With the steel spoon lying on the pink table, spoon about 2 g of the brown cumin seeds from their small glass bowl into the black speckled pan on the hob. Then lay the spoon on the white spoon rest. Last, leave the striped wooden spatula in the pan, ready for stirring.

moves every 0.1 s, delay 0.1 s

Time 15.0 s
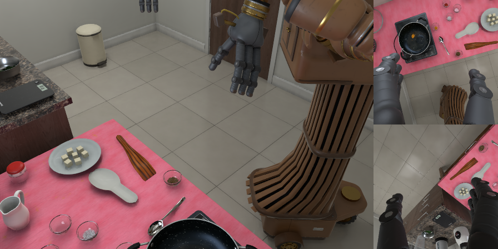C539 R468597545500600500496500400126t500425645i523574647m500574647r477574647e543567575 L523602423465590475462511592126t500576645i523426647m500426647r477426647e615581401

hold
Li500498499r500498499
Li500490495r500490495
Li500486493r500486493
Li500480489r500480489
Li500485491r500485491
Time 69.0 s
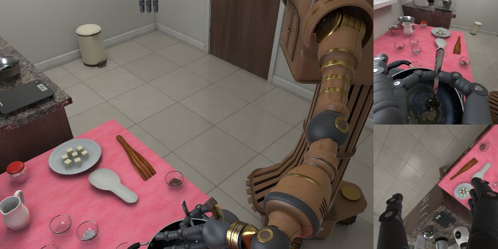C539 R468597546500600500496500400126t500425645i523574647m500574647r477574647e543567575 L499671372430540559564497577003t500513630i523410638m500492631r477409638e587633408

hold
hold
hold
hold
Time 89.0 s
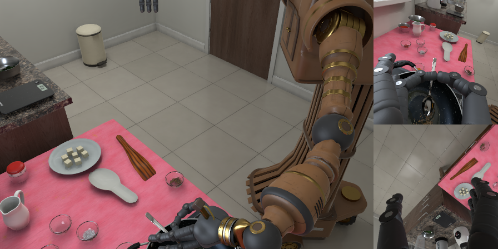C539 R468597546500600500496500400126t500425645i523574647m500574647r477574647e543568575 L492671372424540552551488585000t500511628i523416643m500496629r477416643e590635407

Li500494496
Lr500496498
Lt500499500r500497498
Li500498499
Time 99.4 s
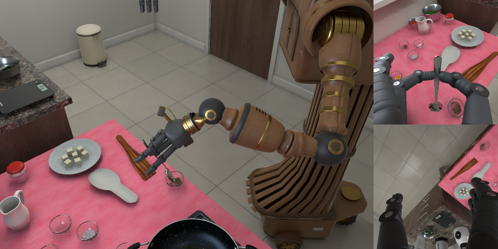C539 R468597546500600500496500400126t500425645i523574647m500574647r477574647e543567575 L470675439414551496505516599004t500514629i523417642m500492630r477408638e602663422

L510518529504498513500
L507516522503499510500
L504512514502499506500
L502508507501500503500
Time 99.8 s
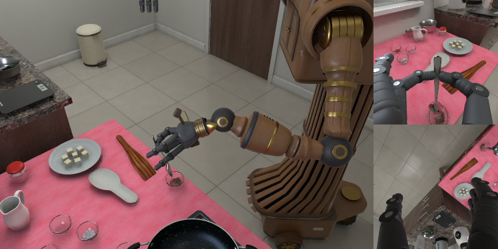C539 R468597546500600500496500400126t500425645i523574647m500574647r477574647e543567575 L473681449408538496500511599004t500514629i523417642m500492630r477408638e609672430

L500504503
hold
hold
hold
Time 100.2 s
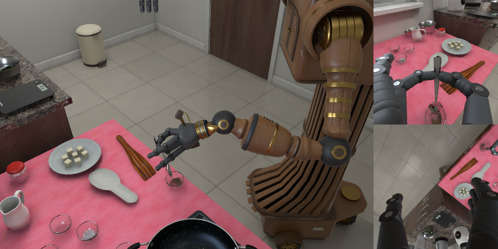C539 R468597546500600500496500400126t500425645i523574647m500574647r477574647e543567575 L473683450407537496500511599004t500514629i523417642m500492630r477408638e610674433

hold
L501503500
L501507500500501501500
L501512500
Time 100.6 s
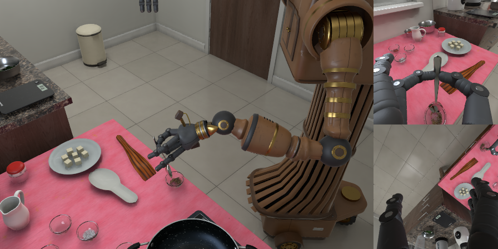C539 R468597546500600500496500400126t500425645i523574647m500574647r477574647e543567575 L473684450407537497501511599004t500514629i523417642m500492630r477408638e610675433

L500515500500502501500
L499515501
L498513501499500499500
L496510502498498495500
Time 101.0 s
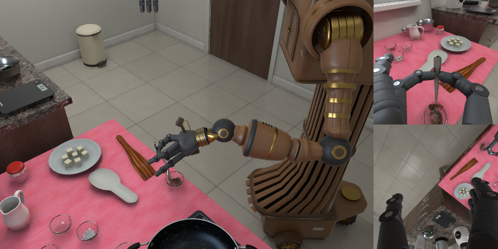C539 R468597546500600500496500400126t500425645i523574647m500574647r477574647e543567575 L473691450407536498502511599004t500514629i523417642m500492630r477408638e612677437

L493508504496497491500
L490507505495496488500
L488507506494496486500
L488508506494496485500
